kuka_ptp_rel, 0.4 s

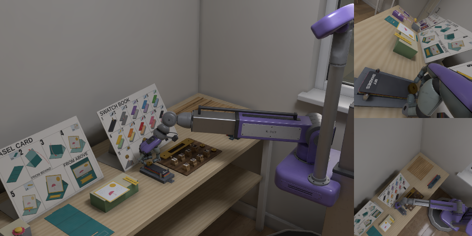R joints -32 93 169 20 -62 -35, 637 453 35, 1 -1 -100, 46 89 0, 15, tips 17 24 104, 17 72 105, 6 36 86, -9 31 78, -18 32 70. Torso joints 500. Base. Camera -493 1775 1135, 53 -72 -45, -81 -59 0

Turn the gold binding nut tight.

PTP_REL {A1 2.58, A2 -0.51, A3 67.9, A4 12.82, A5 -20.85, A6 -36.73}
